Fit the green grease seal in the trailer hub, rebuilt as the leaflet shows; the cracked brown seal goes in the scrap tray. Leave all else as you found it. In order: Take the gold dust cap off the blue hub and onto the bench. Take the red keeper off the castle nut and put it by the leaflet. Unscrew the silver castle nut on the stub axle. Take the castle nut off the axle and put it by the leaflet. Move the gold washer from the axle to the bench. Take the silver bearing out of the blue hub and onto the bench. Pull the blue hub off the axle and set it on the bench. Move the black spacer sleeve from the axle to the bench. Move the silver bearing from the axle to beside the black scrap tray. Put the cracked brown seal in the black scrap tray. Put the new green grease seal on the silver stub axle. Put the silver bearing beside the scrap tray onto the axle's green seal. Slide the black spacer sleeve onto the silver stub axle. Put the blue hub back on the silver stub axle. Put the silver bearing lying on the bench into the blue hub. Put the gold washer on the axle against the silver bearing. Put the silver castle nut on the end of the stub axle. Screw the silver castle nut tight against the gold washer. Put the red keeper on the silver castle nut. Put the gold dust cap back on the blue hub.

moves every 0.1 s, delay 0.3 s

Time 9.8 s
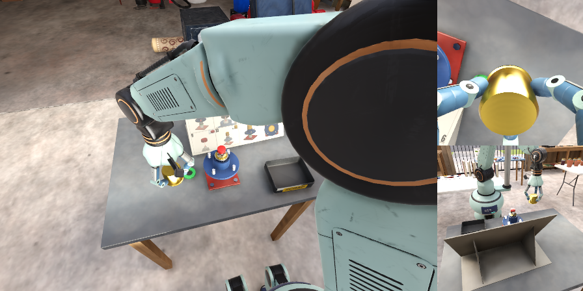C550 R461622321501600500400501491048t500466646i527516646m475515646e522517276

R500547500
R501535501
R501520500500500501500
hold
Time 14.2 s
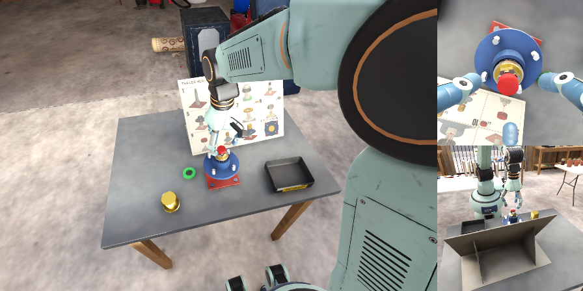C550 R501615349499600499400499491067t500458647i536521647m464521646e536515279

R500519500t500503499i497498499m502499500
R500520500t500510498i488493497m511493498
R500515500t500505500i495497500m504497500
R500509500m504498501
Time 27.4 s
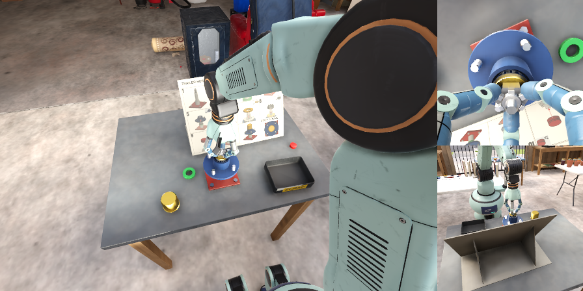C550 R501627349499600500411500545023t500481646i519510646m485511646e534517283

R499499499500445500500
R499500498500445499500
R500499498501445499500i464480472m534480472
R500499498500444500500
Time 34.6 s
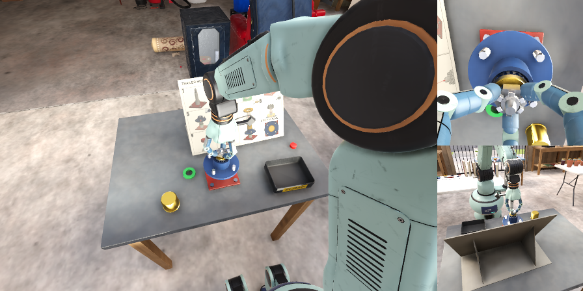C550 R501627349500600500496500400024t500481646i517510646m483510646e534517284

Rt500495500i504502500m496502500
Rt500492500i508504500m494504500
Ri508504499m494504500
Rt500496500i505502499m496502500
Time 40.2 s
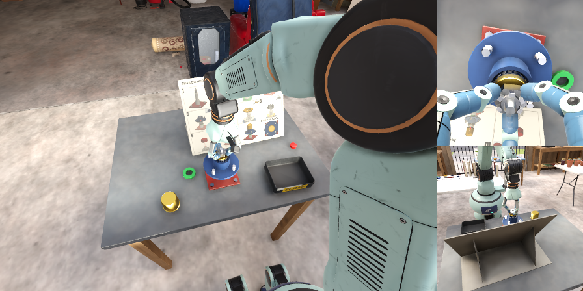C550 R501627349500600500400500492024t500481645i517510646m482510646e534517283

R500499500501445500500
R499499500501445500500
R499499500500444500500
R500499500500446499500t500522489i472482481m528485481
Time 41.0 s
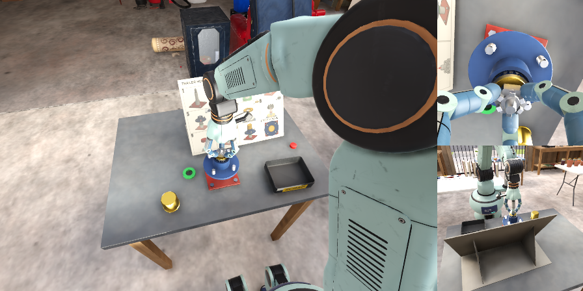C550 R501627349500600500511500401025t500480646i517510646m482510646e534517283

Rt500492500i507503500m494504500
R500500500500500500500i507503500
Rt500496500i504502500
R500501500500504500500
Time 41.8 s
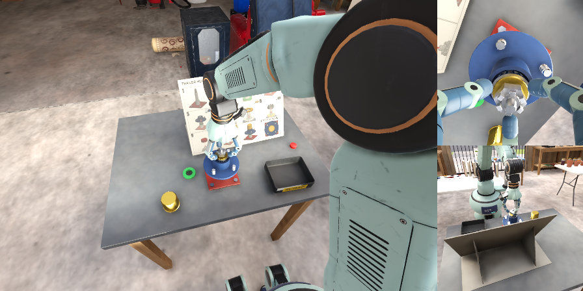C550 R501626349500600500513500401043t500471646i525515646m474515647e534517283

R500500500500555501500
R500500500500555500500
R500500500500556500500
R500500500500556500500
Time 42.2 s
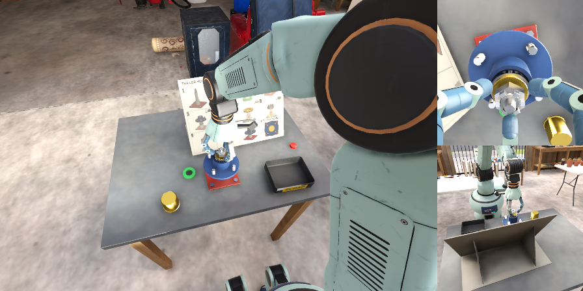C550 R501626349500600500436500423043t500471646i525515646m474515647e534517283

R500500500500555501500
R500500500500555501500
R500500500499555501500
R500500500499555500500
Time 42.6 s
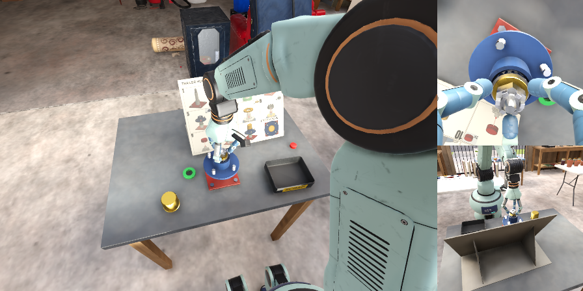C550 R501626349500600500400500496043t500471646i525515646m474515647e534517283

R500500500500555500500
R500500500500556500500
R500500500500556501500
R500500500500556501500
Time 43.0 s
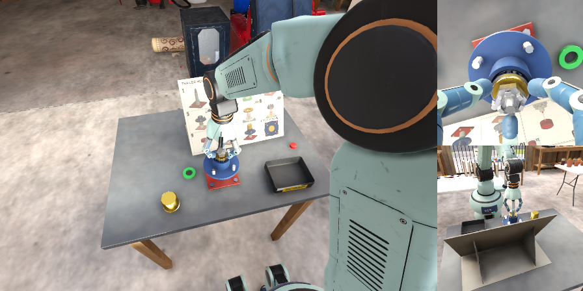C550 R501626349500600500429500571043t500471646i525515646m474515647e534517283

R500500500500555500500
R500500500500555500500
R500500500500555500500
R500500500500555501500
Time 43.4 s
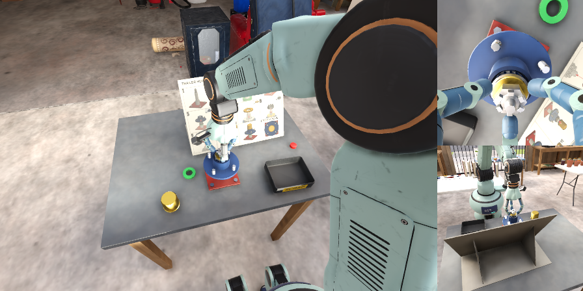C550 R501626349500600500506500600043t500471646i525515646m474515647e534517283

R500500500500555501500
R500500500500555500500
R500500500500555500500
R500500500500554500500t500504500i496498500m504498500
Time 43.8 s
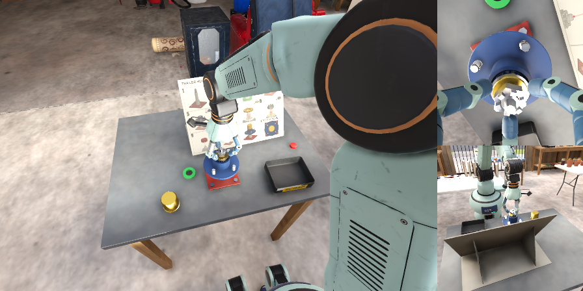C550 R501626349500600500578500563043t500471646i525515646m474515647e534517283

R500500500500544500500
R500500500500533500500t500504500i496498500m504498500
R500500500500518500500t500504500i496497500m504497500
Rt500504500i496497500m504497500
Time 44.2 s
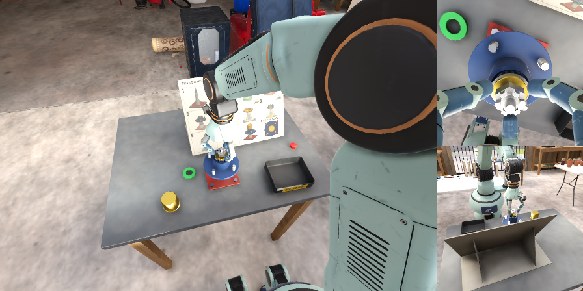C550 R501626349500600500600500491038t500474646i523514647m477514647e534517283

Rt500504500i496497500m504497500
Rt500504500i496498500m504498500
R500500500500496500500t500505498i492495496m508496496
R500500500500477500500t500517492i478487487m522487487
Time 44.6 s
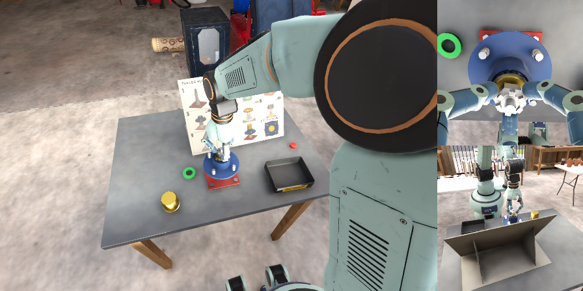C550 R501626349500600500597500475029t500478646i519511647m480511647e534517283

R500500500500456500500t500527484i466480474m534481474
R500500500500447500500t500529482i465479471m536480471
R500499500500445500500
R500499500500445500500i466480472m535481472
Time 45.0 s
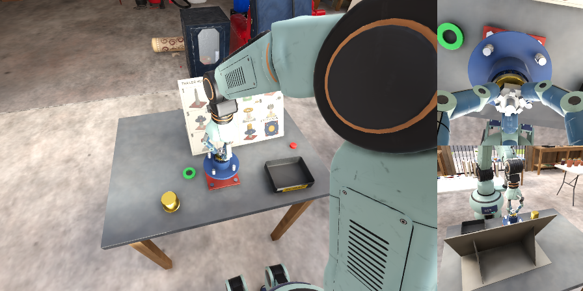C550 R501627349500600500598500520024t500480646i517510646m482510646e534517283

R500499500500444500500
R500499500500444500500
R500499500500444500500
R500499500500445500500
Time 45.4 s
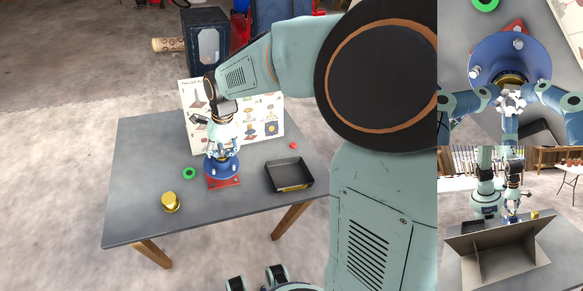C550 R501627349500600500552500586024t500480645i517510646m483510646e534517283

R500499500500444500500
R500499500500444500500
R500499500500444499500
R500499500500445499500
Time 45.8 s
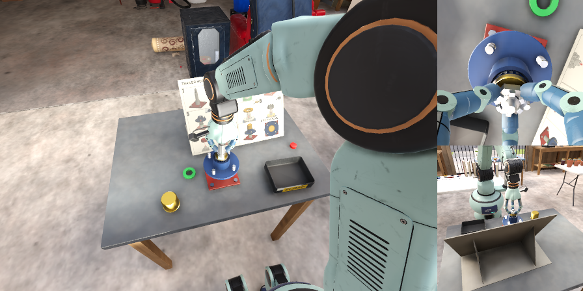C550 R501627349500600500481500598024t500480645i517510646m483510646e534517283

R500499500500445500500
R500499500500445500500
R500499500500444500500
R499499500500445500500
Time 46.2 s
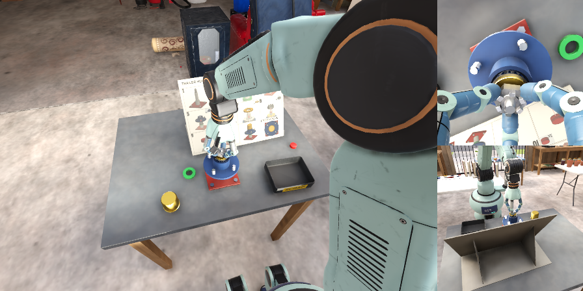C550 R501627349500600500415500552024t500480645i517510646m483510646e534517283

R500499500501445499500
R500499500501445499500
R499499500500445500500
R500499500500445500500
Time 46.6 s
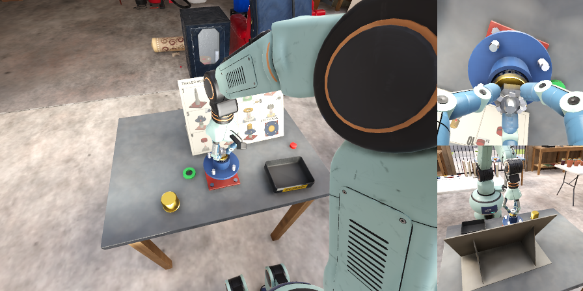C550 R501627349500600500404500471024t500480645i517510646m483510646e534517283

R500499500500445500500
R500499500500444499500
R500499500501447499500t500521489i472484481m527484481
R500499500501456500500t500507497i490494495m510494495
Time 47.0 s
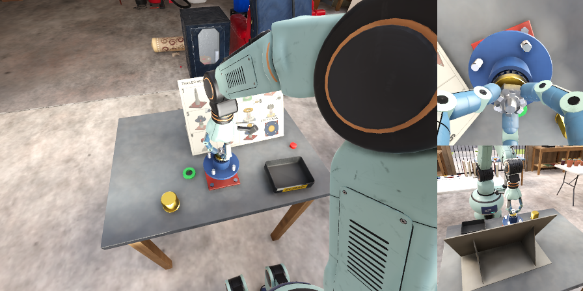C550 R501626349500600499467499406024t500480645i517510646m483510646e534517283

R500499500500467500500t500499500i501500500m499500500
R500499500500482500500t500497500i503501500m498502500
Rt500496500i504502500m497503500
Rt500493500i507503500m494504500
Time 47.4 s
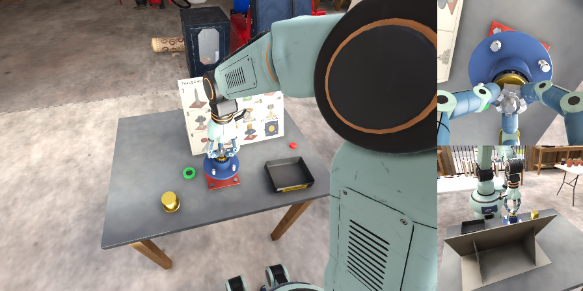C550 R501626349500600500522500402026t500479646i518511646m481510646e534517283

R500500500500500500500t500493500i506503500
Rt500496501
R500500500500504500500i501501500
R500500500500523500500
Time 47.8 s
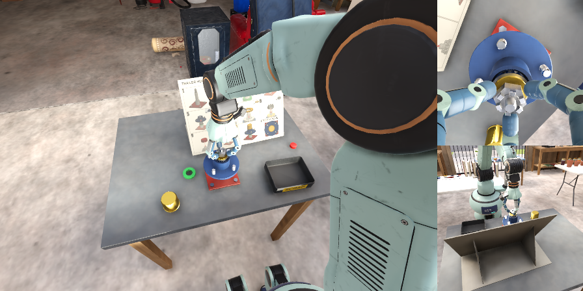C550 R501626349500600500527500404041t500471646i525514646m476514646e534517283

R500500500500544500500
R500500500500554500500
R500500500500555501500
R500500500500555501500
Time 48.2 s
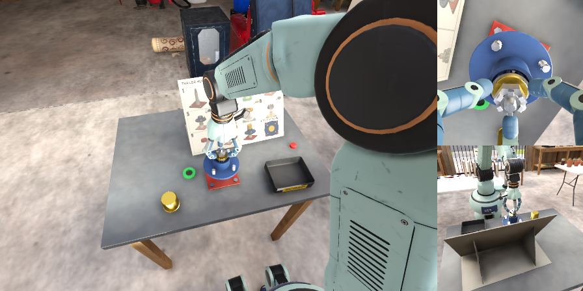C550 R501626349500600500493500400043t500471647i525515646m474515646e534517283

R500500500500556500500
R500500500500556500500
R500500500500556501500
R500500500500555501500
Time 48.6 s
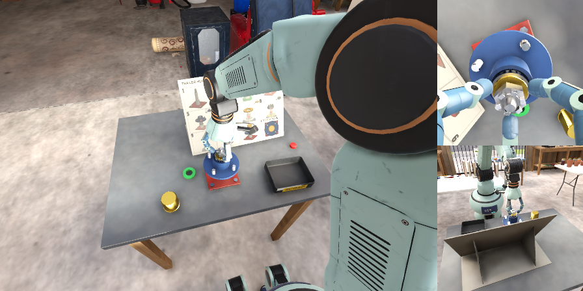C550 R501626349500600500422500438043t500471647i525515646m474515646e534517283

R500500500499555500500
R500500500499555500500
R500500500500556500500
R500500500500556501500
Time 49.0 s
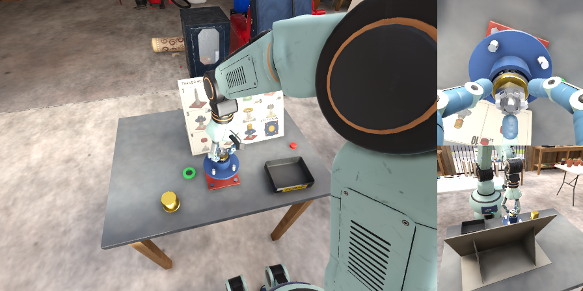C550 R501626349500600500401500516043t500471647i525515646m474515646e534517283

R500500500500555501500
R500500500500555500500
R500500500500556500500
R500500500500556501500
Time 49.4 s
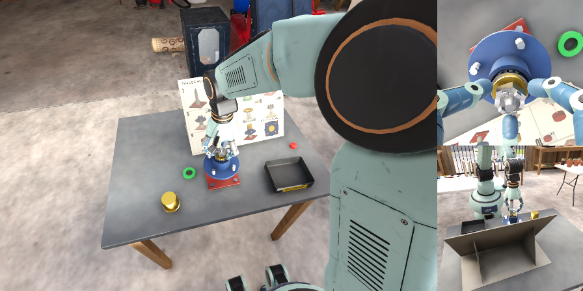C550 R501626349500600500446500584043t500471647i525515646m474515646e534517283

R500500500500556501500
R500500500500556500500
R500500500500555500500
R500500500500555500500
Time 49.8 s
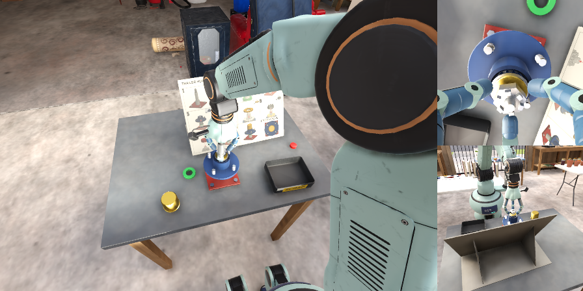C550 R501626349500600500527500596043t500471647i525515646m474515646e534517283

R500500500500555501500
R500500500500555501500
R500500500500553500500t500505500i497498500m504498500
R500500500500545500500
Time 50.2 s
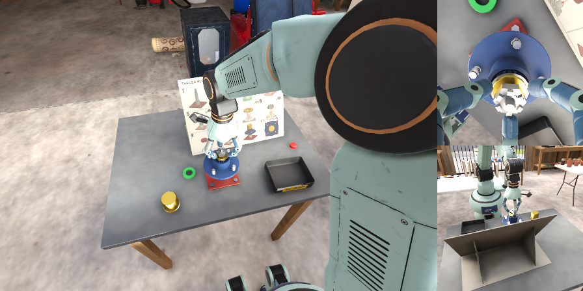C550 R501626349500600500589500545043t500471647i525515646m474515646e534517283

R500500500500533500500t500505500i497498500
R500500500500517500500t500505500i497498500m504498500
R500500500500506500500t500505500i497498500m503498500
Rt500505500i497498500m503498500
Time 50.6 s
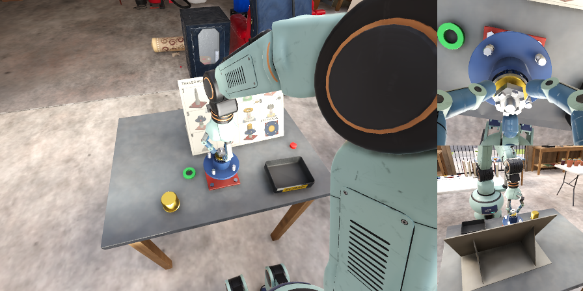C550 R501626349500600500597500477034t500476647i522513646m478513646e534517283

Rt500499500i497498500m504498500
R500500499500495500500i496498500m499500500
R500500500500476500500t500503499i499500500m501499500
R500500500500456500500t500516494i486492493m515492493
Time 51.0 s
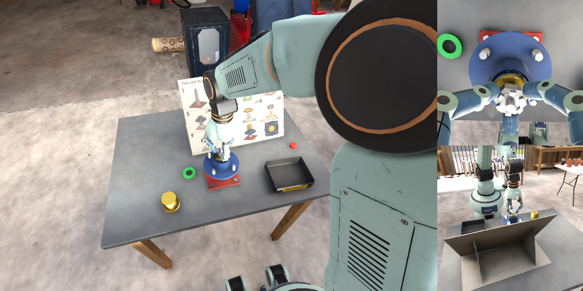C550 R501626349500600500597500475029t500479647i520511646m480512647e534517283

R500500500500447500500t500526487i475484483m528485483
R500500500500445499500t500533480i465478472m537479471
R501500500500445499500
R501499501500445500500t500530481m534479472
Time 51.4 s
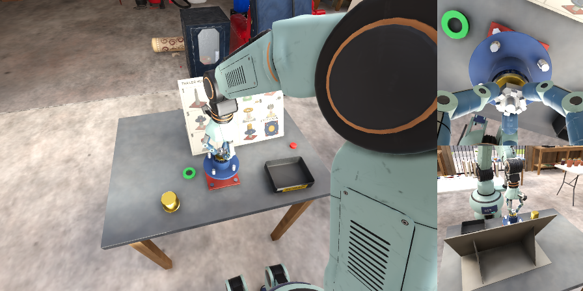C550 R501626349500600500595500530026t500480647i518512646m482511646e534517283

R500499501500444500500i466479473
R500499501500444500500m533479473
R500499501500444500500
R500499501500444500500
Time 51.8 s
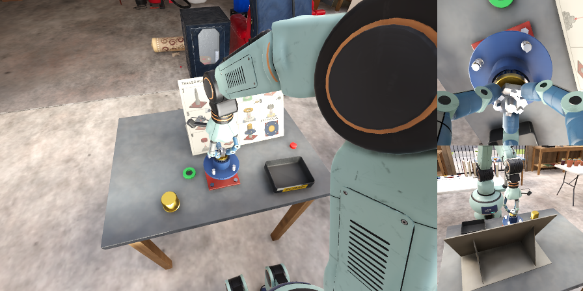C550 R501626349500600500542500591024t500481646i518511646m483511646e534517283

R500499501501444500500
R499499501501445500500
R499499501500445500500
R499499501500444499500
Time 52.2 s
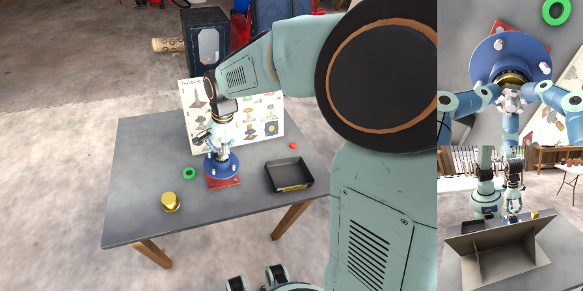C550 R501626349500600500461500592024t500481646i518511646m483511646e534517283

R499499500500444500500
R499499500500444500500
R499499500501445500500
R499499500501444500500
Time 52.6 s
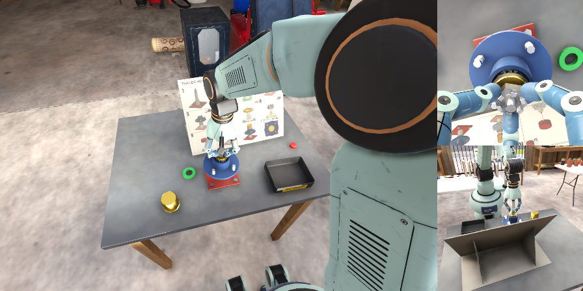C550 R501626349500600499406500533024t500481646i518511646m483511646e534517283

R499499500500444500500
R499499500500444499500
R499499499500445499500
R500500499500446500500
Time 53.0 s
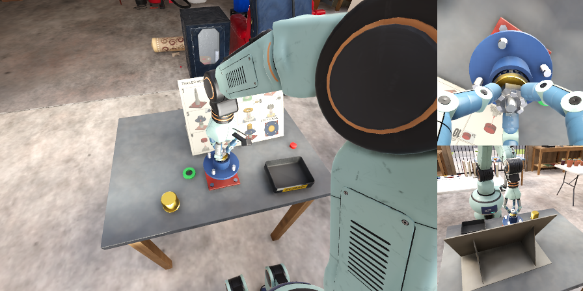C550 R501626349500600500412500452024t500481646i518511646m483511646e534517283

R500500499500454500500
R500500499500464500500
R500500499500479500500
hold
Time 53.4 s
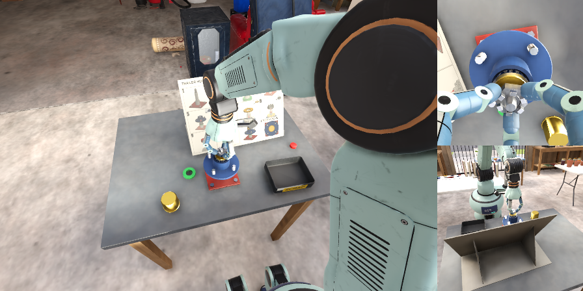C550 R501626349500600500471500404024t500481646i518510646m483511646e534517283

hold
hold
R500495499
R500489500
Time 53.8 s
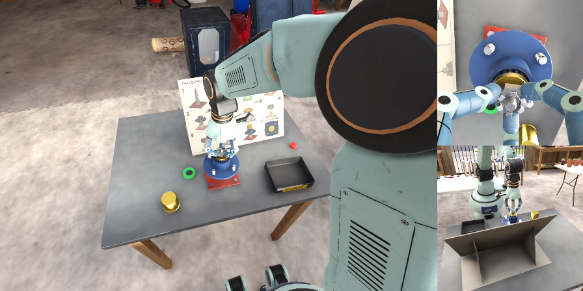C550 R501626349500600500490500401024t500481646i518510646m483511645e534517283

R501480500500501500500t500528484i468480475m530479476
R506476502500503500500t500522488i474484482m523482483
R521484511500511500500t500521489i475484483m523482484
R536497520500520500500
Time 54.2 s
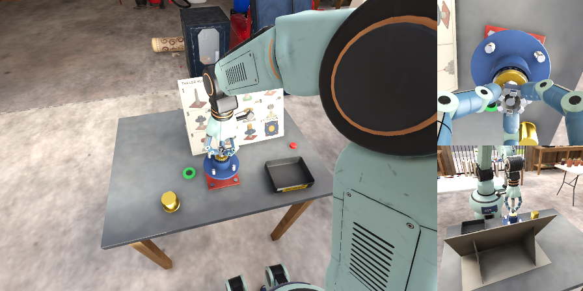C550 R501620349500600500489500401024t500481646i518510646m483511646e535516281

R542506524500523500500t500522489m523483484
R544509524500524500500t500524487i473484481m525482482
R544510523500524499500t500527485i470482478m528481479
R544510523500524499500t500529482i467480474m531479475
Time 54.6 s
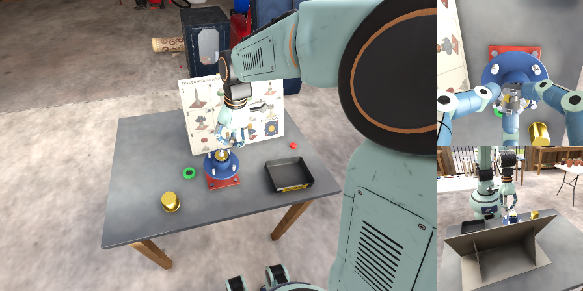C550 R514618356500600500465500406025t500480646i518510646m483510646e539516282

R544510524501524500500t500531481i466480472m532478473
R544510524501523500500
R544510523500523499500i466480473
R543513523500525499500
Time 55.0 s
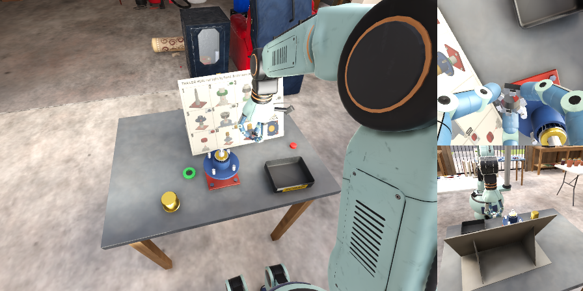C550 R533623367499600500434499425024t500481646i518510645m483510645e543520290

R537522520501527499500
R528532515501529500500
R516542509500529500500
R506547504500525499500
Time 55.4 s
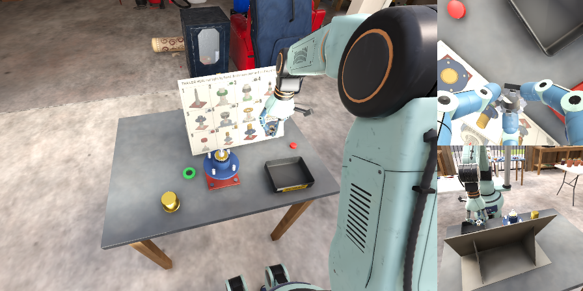C550 R551629376500600500411500455024t500481646i518510645m483510645e549526299

R500541500501516499500
R499530499501507500500
R500516499
Rt500528483i469481476m530479476
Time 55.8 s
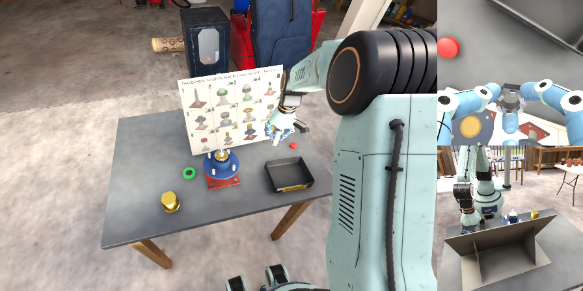C550 R555648379500600499401500489024t500481646i518510645m483510645e551534308

Rt500523488i475484483m523482483
Rt500522489i476485484m523483484
R500501500
R500509501m523483484
R500516501
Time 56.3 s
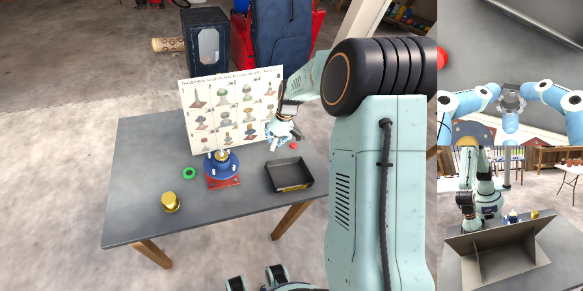C550 R555652379500600500400500490024t500480646i518510645m483510645e551536310

R500516500
R500513499t500518492i481488489m518487489
R500508500t500506498i493496497m506495497
Rt500499500i501501500m499500500
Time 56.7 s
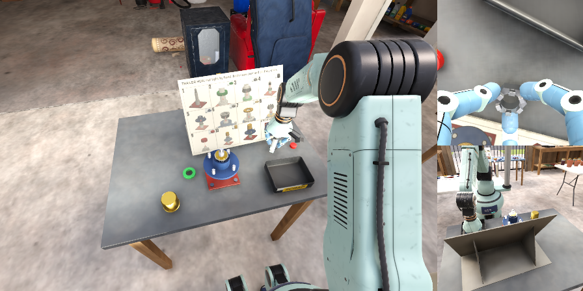C550 R555657379500600500400500490025t500480647i518509645m483510646e551538312

R500501500t500497500i502502500m497501500
R500501500t500495500i504502500m496502500
Rt500488500i509505500m491505500
Rt500487500
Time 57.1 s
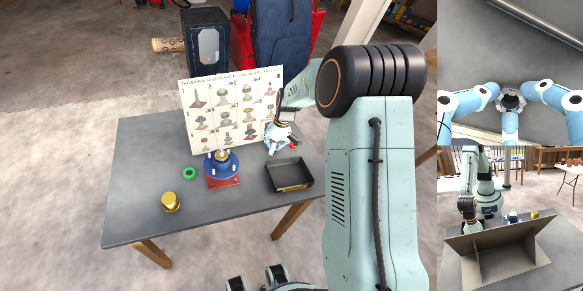C550 R555659379500600500400500490028t500478647i520511646m481511646e551539313

Rt500488500i505503501m495504501
R500498500t500493499
R500487500t500499499i499500500m501500500
R500473500t500511498i490495497m510494497
